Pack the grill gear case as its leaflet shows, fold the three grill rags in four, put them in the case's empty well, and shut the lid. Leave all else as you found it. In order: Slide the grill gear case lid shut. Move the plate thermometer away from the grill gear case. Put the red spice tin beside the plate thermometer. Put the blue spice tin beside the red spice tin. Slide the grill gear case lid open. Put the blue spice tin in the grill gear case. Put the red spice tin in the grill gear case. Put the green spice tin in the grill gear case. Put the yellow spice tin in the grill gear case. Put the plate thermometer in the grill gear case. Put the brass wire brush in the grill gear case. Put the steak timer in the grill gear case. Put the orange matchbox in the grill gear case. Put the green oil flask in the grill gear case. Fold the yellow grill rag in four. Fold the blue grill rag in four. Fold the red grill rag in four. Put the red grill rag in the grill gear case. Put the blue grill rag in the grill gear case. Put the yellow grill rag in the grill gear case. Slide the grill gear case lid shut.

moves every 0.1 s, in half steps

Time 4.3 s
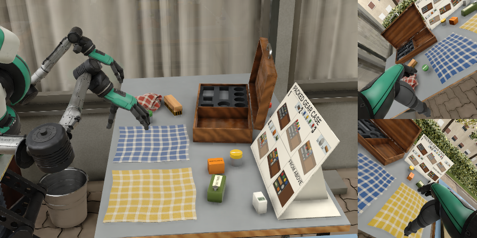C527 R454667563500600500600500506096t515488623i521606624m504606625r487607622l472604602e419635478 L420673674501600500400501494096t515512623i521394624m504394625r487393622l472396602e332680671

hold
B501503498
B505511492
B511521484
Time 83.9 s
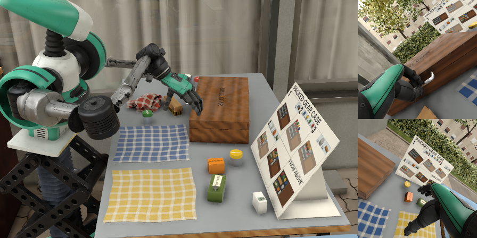C527 R497667589500600500598500479096t515488623i521606624m504606625r487607622l472604602e441635517 L503700685540592495409540512006t515463624i524442625m507443626r490458557l478459552e385669729

L500502500499500497500i499503499l501501502
L500502500500500496500t500496499r500501502
Lm499503499
L498500499l500500501
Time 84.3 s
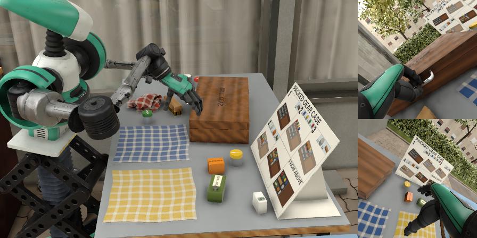C527 R497667589500600500598500479096t515488623i521606624m504606625r487607622l472604602e441635516 L503700685542591495410542512005t515463624i524443625m507443625r490459559l479460554e385670728

L500500500499500497500t500497499
L500500500
L500500500499500497500
hold
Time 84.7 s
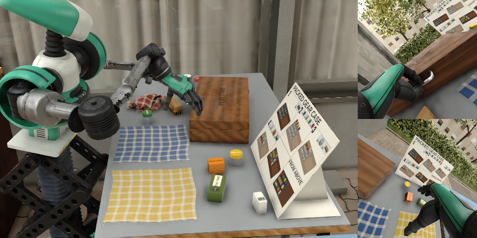C527 R497667589500600500598500479096t515488623i521606624m504606625r487607622l472604602e441635517 L503701685543590494411543512004t515462624i523443625m506444625r490459560l478460554e384671728

L500500500499498497500
L500500500500498496500
L500502500
hold
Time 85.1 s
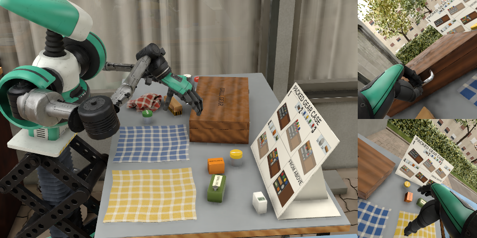C527 R497667589500600500598500479096t515488623i521606624m504606625r487607622l472604602e441635517 L503701685545589494411545511003t515462624i523444625m506444625r490459560l478460554e383672727

L500500500501500498500i500501500r500500501
L500500500
L500500500499500497500
L500500500499500497500
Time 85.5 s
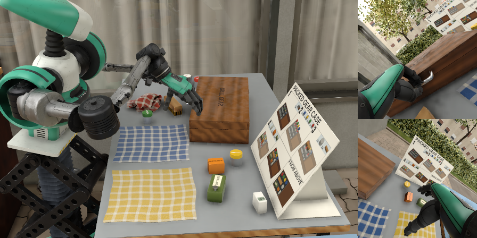C527 R497667589500600500598500479096t515488623i521606624m504606625r487607622l472604602e441635517 L504701685546589494412546511002t515462624i523444625m506445625r490459560l478460554e383673726

hold
L501502498501500498500
L501502498501500496500
hold
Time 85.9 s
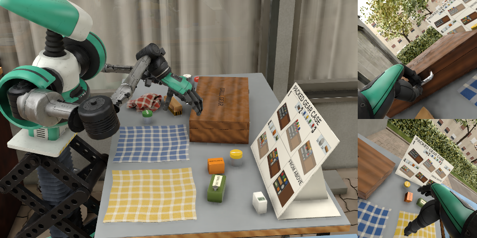C527 R497667589500600500598500479096t515488623i521606624m504606625r487607622l472604602e441635517 L504702685547588494413548511001t515461624i523445625m506446625r490459561l478460554e382674726

L500500500499500497500m500501500
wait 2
L500498500t500498500
Li500501500
hold
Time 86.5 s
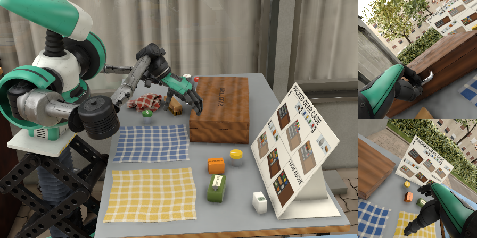C527 R497667589500600500598500479096t515488623i521606624m504606625r487607622l472604602e441635517 L504702685548587494413549511000t515461624i523445625m506446625r490459561l478460554e382675725

Lm500501500
Lt500496498i500502499m500502499
Lt501490496i499504498m500504498r500500499
Lt501485494i499507497m500506496r500499498l500500499
Lm500506497r500499497l500499498
hold
Lr500499498l500499498
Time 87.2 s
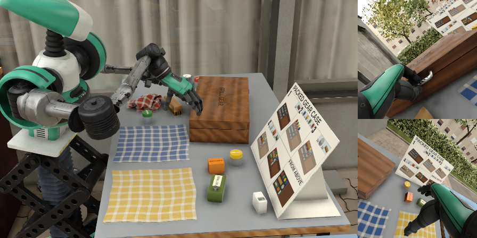C527 R497667589500600500598500479096t515488623i521606624m504606625r487607622l472604602e441635517 L504702685548587494413549511000t516457623i524447624m506449623r490458558l478459552e382675725

Lr500499498
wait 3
L498496499
Ll500500499
hold
Lt501489496
hold
L498496499t501486494i498507497m499505497
L499494497t501485494m499506497
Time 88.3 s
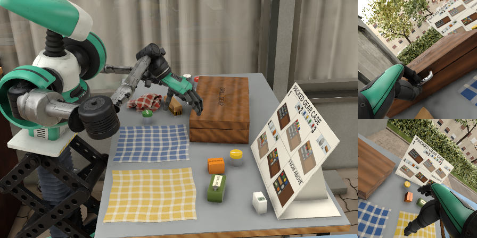C527 R497667589500600500598500479096t515488623i521606624m504606625r487607622l472604602e441635517 L504702685548587494413549511000t516457623i524447624m506449623r490457556l478458551e381675725

L501490498500502500500
L500484500
L500480500
L501478498
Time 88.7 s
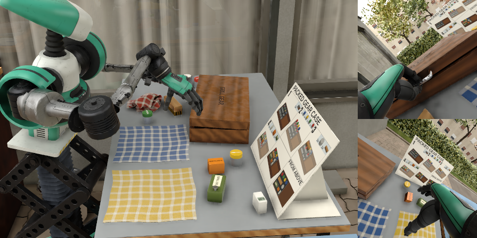C527 R497667589500600500598500479096t515488623i521606624m504606625r487607622l472604602e441635517 L504699685548587493413549512000t516456623i523447624m506450623r490457556l478458551e382673726

L503472499
L503468499
L505460498i498508497
L507458498
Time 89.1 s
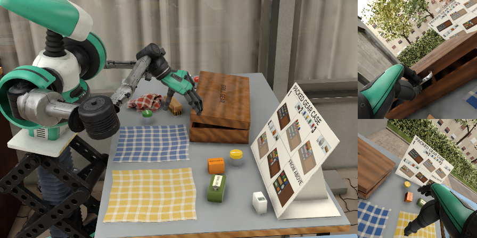C527 R497667589500600500598500479096t515488623i521606624m504606625r487607622l472604602e441635516 L505693685548587493413549512000t516456622i523447624m506450623r490457556l478458551e384672728

L510454497
L511452498
L514448497502500501500
L516446497
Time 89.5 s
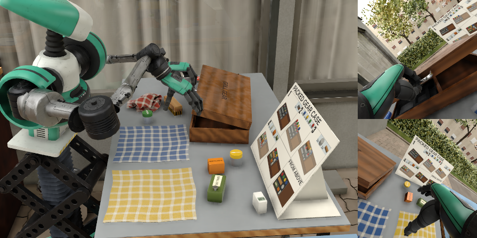C527 R497667589500600500598500479096t515488623i521606624m504606625r487607622l472604602e441635517 L508684685548588494413548512000t516456622i523447624m506450623r490457556l478458551e389669730

L520444497e539474516
L525442496e542470518
L529440496500500500500
L532440495
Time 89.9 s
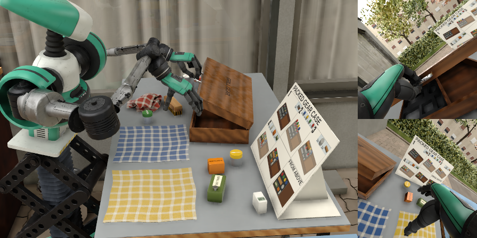C527 R497667589499600500598501479096t515488623i521606624m504606625r487607622l472604602e441635516 L513673684547588494413548512000t516456622i523447624m506450623r490457556l478458551e398663733

L536440494t502485494
L538440495500500500500
L543442494
L548442492
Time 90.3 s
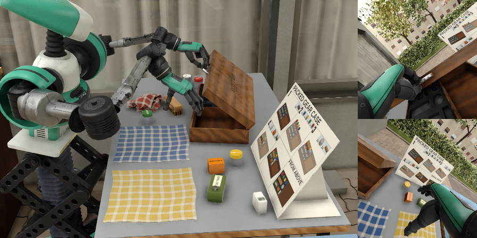C527 R498667589500600500598500479096t515488623i521606624m504606625r487607622l472604602e441635517 L521662683547588494412547512000t516455622i523447624m506450623r490457556l478458551e409654735

L550444493m500506497
L554448492
L557452491500500500500
L558454492t501485493
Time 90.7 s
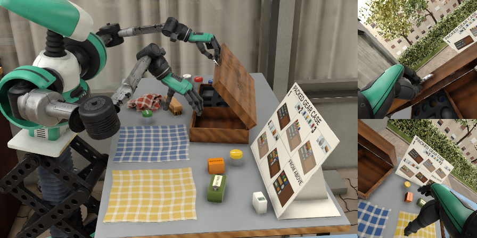C527 R498667589500600500598500479096t515488623i521606624m504606625r487607622l472604602e442635517 L533653681546589494412546512000t516455623i523447624m507450624r490457556l478458551e421641735

L558458492m499507497
L561462490
L561466490
L561470490i498509497
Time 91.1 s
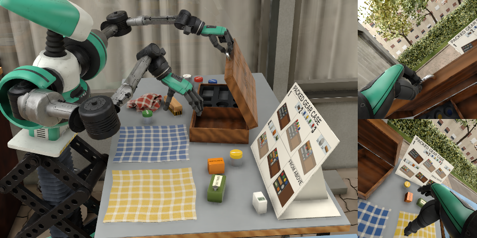C527 R498667589500600500598500479096t515488623i521606624m504606625r487607622l472604602e442635517 L546646679545589494412546512000t516455623i523447624m507450624r490457556l478458551e430627730

L561474490e546458468
L560478492
L558482492t501484493
L556484493i498509496
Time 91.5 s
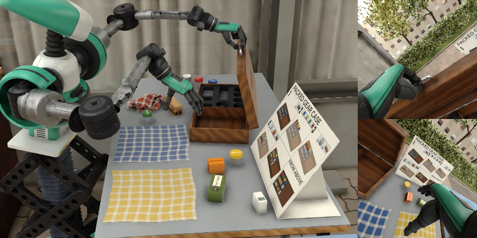C527 R498667589500600500598500479096t515488623i521606624m504606625r487607622l472604602e441635517 L558643678545589494412546512000t516456623i523447625m507450624r490457556l478458551e440619723

L554488492501500498500
L551490493
L547492494
L543494494
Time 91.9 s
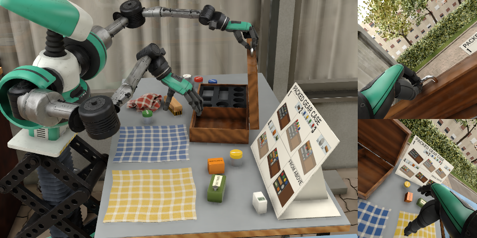C527 R498667589500600500598500479096t515488623i521606624m504606625r487607622l472604602e441635517 L569642676545589494412545512000t516456623i523447625m507451624r490457556l478458551e448615715

L540496496
L536496496
L529496496500500500500
L525498496
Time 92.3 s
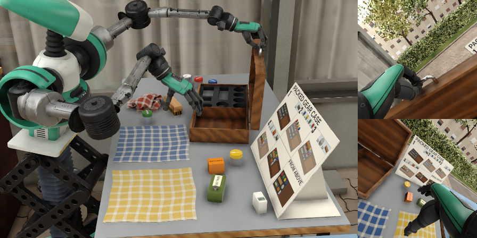C527 R498667589499600500598500479096t515488623i521606624m504606625r487607622l472604602e441635517 L577643675545589494412545512000t516456623i522447625m507451624r490457556l478458551e454614709

L520498499
L515496499
L511496498
L506496500
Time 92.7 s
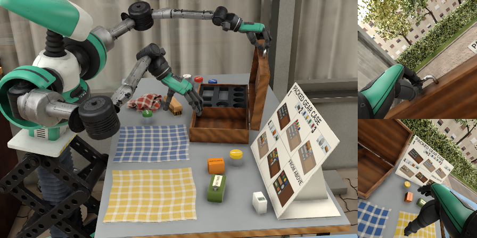C527 R498667589499600500598501479096t515488623i521606624m504606625r487607622l472604602e441635516 L581643674545589494412545512000t516456623i522447625m507451624r490457556l478458551e457615706

L502494501
hold
L498494499
hold
hold
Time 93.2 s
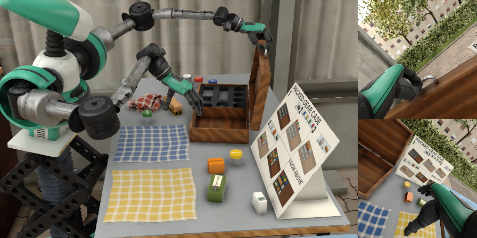C527 R498667589499600500598501479096t515488623i521606624m504606625r487607622l472604602e441635516 L581643674545589494412545512000t516456623i522447625m507451624r490457556l478458551e457615705

L502496501
L504498500
L507498498
L507498498
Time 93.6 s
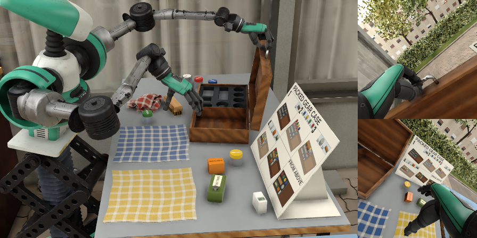C527 R498667589500600500598501479096t515488623i521606624m504606625r487607622l472604602e441635516 L583644674545589494412545512000t516456623i522447625m507451624r490457556l478458551e458616704

L507500498
L507500498
L507500498t500483493
L506500500t501483493
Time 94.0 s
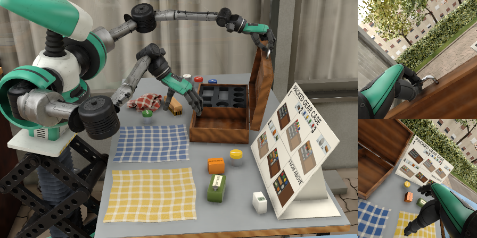C527 R497667589500600500598500479096t515488623i521606624m504606625r487607622l472604602e441635517 L585644674545589494412545512000t516456623i522448624m507451624r490457556l478458551e460616702

hold
Li499508497
hold
hold
L500496500
Lm499506497
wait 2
L500500500t501489496i499505498m499503498
Lt500498500i500501500m500501500
Lt500501500i500499500m500499500
Lt500501500i500498500m501498500
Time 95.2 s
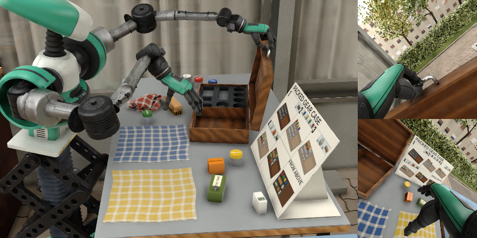C527 R497667589500600500598500479096t515488623i521606624m504606625r487607622l472604602e441635517 L585644674545589494412546512000t516459624i524448625m506451624r490457556l478458551e460617702

Lt500501499i500498499m500497499
Lt500502500i500497500m500497500
Lt499508500i500492501m500490501r500501502l501501502
Lt499515500i500486501m500484501r500503504l500501503
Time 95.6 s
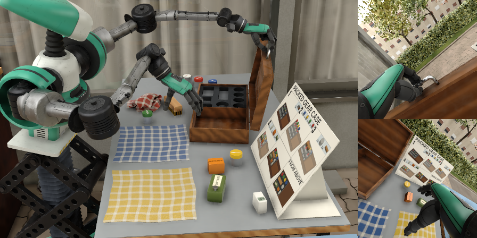C527 R497667589500600500598500479096t515488623i521606624m504606625r487607622l472604602e441635516 L585644674545589494412546512002t516462624i523444625m507447624r490457556l478459551e460617702

Lt499514500i500487500m500485501r500502507l501502506
Li500491500m500490501l500500504
Lt500509501r500500504l501500502
Lt500509502l500500502
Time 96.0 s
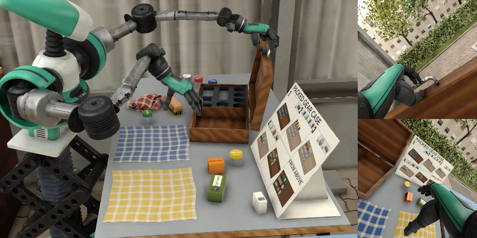C527 R497667589500600500598500479096t515488623i521606624m504606625r487607622l472604602e441635516 L585644674545589494412546512024t515470623i523431625m507431625r490459563l478460556e460617702

Lt500510502r500500502
Lt499511502r500500502
Lt499511502l500500502
Lt499512502
Lt499512502l501500501
L497502501t500513502
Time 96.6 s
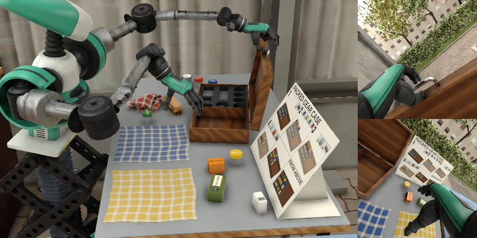C527 R497667589500600500598500479096t515488623i521606624m504606625r487607622l472604602e441635516 L585643674545589494412546512027t515473624i523431625m507431625r490459566l478460559e460617702

L491494501l501501501
L483482505t500513501
L474468507
L464464517501498503500
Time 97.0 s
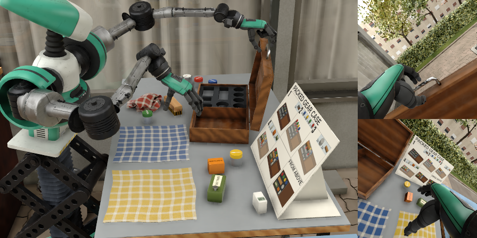C527 R497667589499600500598501479096t515488623i521606624m504606625r487607622l472604602e441635517 L581639675545589494412545512039t515485625i523431625m507431625r490459566l479461560e458615704

L453472530500496506500t500494499
L445490546501492509500t500491499
L437504560500490511500
L435510566500490513500t500495500
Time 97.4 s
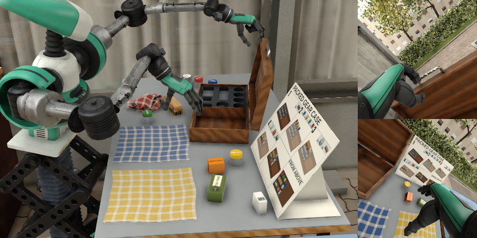C527 R497667589499600500598501479096t515488623i521606624m504606625r487607622l472604602e441635516 L570638685540592497409540507032t515477624i523431625m507431625r490459566l479461560e449613713

L437512566500492513500
L443514562500492511500t500499500i500499500m500499500
L448518560502492511500
L453522559500492511500t500502500i500498500m500498500
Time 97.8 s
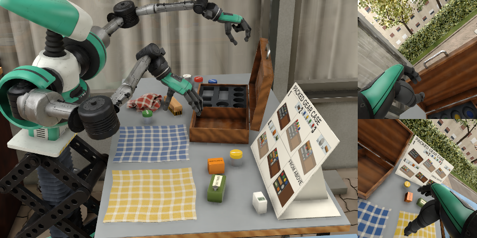C527 R497667589500600500598501479096t515488623i521606624m504606625r487607622l472604602e441635516 L558641698533594499406533502031t515476624i524430625m507430625r490459566l479461560e440617722

L458526563500490511500
L463532565500490511500t500503500i500497500m500497500
L468534563500490511500
L472540564498490510500t500504500i500497500m500496500
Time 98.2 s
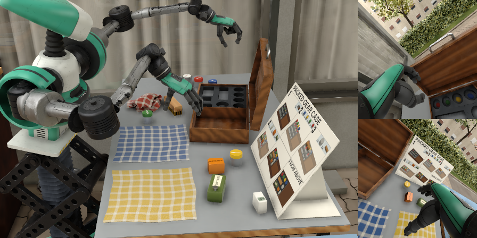C527 R497667589500600500598501479096t515488623i521606624m504606625r487607622l472604602e441635516 L550648711527596501404527495037t515479624i524427625m507428625r490459566l479461560e433623728

L475544568498490510500
L476550572498490510500t500504500i500496500m500496500
L474552578500488511500t500503500
L475554580500488511500t500504500i500496500m500496500
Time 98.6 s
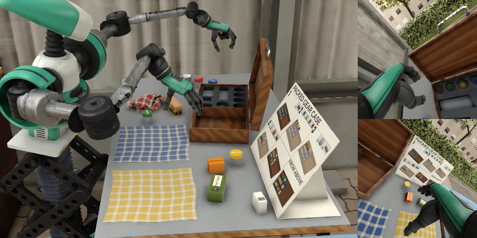C527 R497667589500600500598500479096t515488623i521606624m504606625r487607622l472604602e441635516 L545658726520598502403520487045t515483624i524423625m507423625r490459566l479461560e429629731

L474556582498488510500t500504500i500497500m500497500
L473556580498488510500t500504500i500497500m500496500
L474554576499488508500t500504500i500496500m500497500
L478552571501488509500m500497500
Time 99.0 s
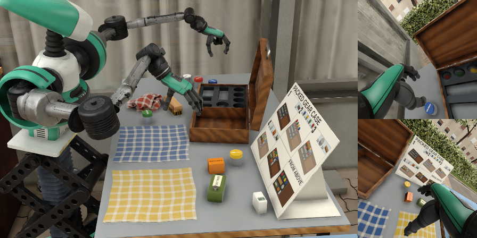C527 R497667589500600500598500479096t515488623i521606624m504606625r487607622l472604602e441635516 L540669742514599502403514479054t515487624i524419625m507419625r490459566l479461560e426634733

L481554563501490509500t500503500i500497500m500497500
L482554555500492506500t500503500i500497500m500497500
L485556546499494504500
L489558536t500503500i500497500m500498500
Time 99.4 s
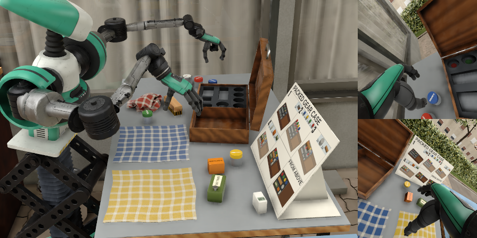C527 R497667589500600500598500479096t515488623i521606624m504606625r487607622l472604602e441635516 L536681753509600502404509473060t514490624i524416625m507416625r490459566l479461560e425637733

L495560526501498503500
L495562519m499498500
L499560515
L498554510
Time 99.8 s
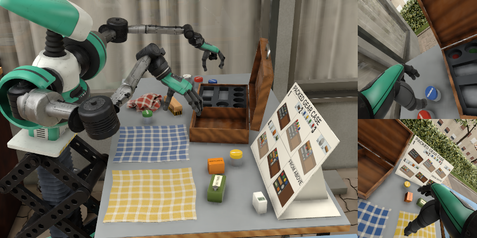C527 R497667589500600500598500479096t515488623i521606624m504606625r487607622l472604602e441635516 L536694757507600503404508473063t514492624i524414625m506414625r490459566l479461560e426637733

L499542508m500499500
L499526504
L499510502
hold
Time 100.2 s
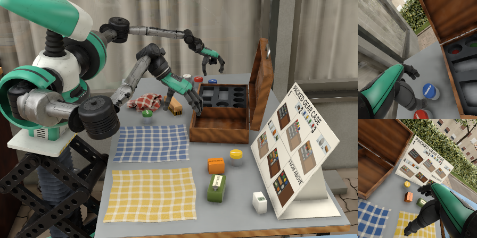C527 R497667589500600500598500479096t515488623i521606624m504606625r487607622l472604602e441635517 L536699758508600503404508473064t514492624i524414625m506414625r490459566l479461560e428636732

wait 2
L500500500
Lm500501500
L499510497
L500524496t501498500i500502500m500502500
L498540493t501496500i500503500l500500499
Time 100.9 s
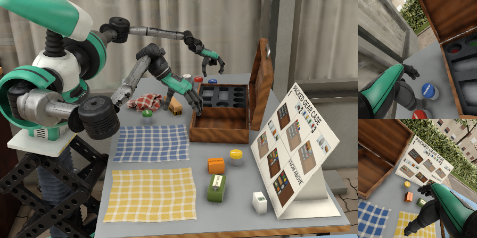C527 R497667589500600500598500479096t515488623i521606624m504606625r487607622l472604602e441635517 L536701758508600503404508473063t515492624i524415625m506414625r490459566l479461560e428636732

L498548493499498497500t500499500i500502500e508506496
L499542491t500497500i500502500m500502500e508506496
L500532494t499500500i500500501m500501500e508504496
L500516496t500499500e505502498
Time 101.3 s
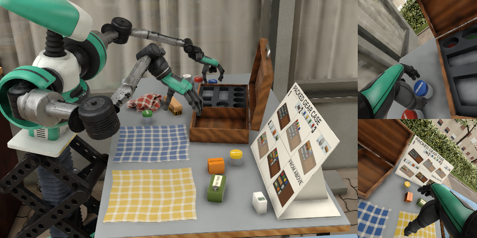C527 R497667589500600500598500479096t515488623i521606624m504606625r487607622l472604602e441635517 L536709756509600502404509472058t515489624i524417625m506416625r490459566l479461559e430637732

Lt500501500l500500501e502504501
hold
Li500500499
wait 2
L500500500
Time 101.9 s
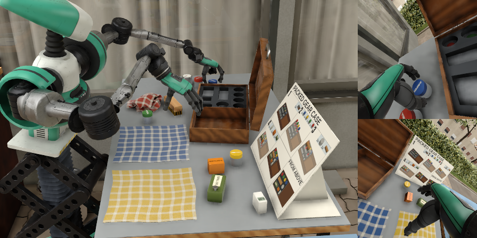C527 R497667589500600500598500479096t515488623i521606624m504606625r487607622l472604602e441635517 L536711756509600502404509472059t515490624i524417625m506416625r490459566l479461560e430637732

hold
hold
L500500500
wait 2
Lt500495500i500505500m500504500
Lm500505500
Lt500495500i500505500m500505500
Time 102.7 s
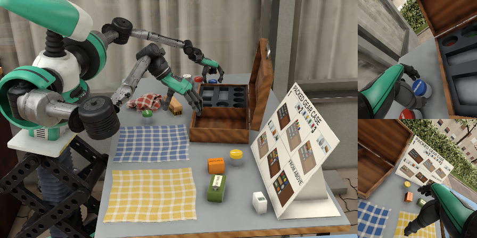C527 R497667589500600500598500479096t515488623i521606624m504606625r487607622l472604602e441635517 L536711756509600502404509472052t515487624i524420625m506419625r490459566l479461560e430637731

Lt500496500i500505500m500505500
Lt500496500i500505500m500505500
Lt500496500m500505500
Lt500496500i500504500m500505500
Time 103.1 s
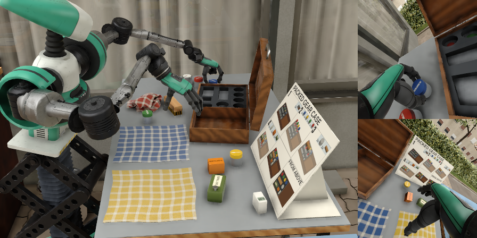C527 R497667589500600500598500479096t515488623i521606624m504606625r487607622l472604602e441635517 L536711756509600502404509472042t515483624i524426625m506425625r490459566l479461560e430637731

Lt500496500i500504500m500505500
Lt500501500i500501500m500502500
Lt500494499i500501500m500502499l500500499
Lt501487497i499504499m500504498r500500497l501500497
Lt501481496i499507498m500507497
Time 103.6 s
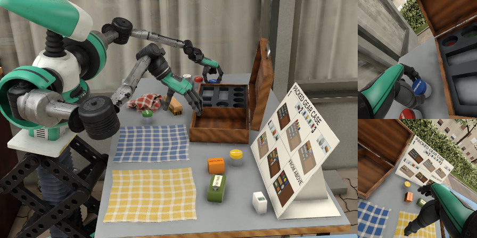C527 R497667589500600500598500479096t515488623i521606624m504606625r487607622l472604602e441635517 L536711756509600502404509472038t515480624i524427625m506427625r490459564l479461558e430637731

hold
Li499509499m500509498r500500497l501500497
hold
Lr500500497
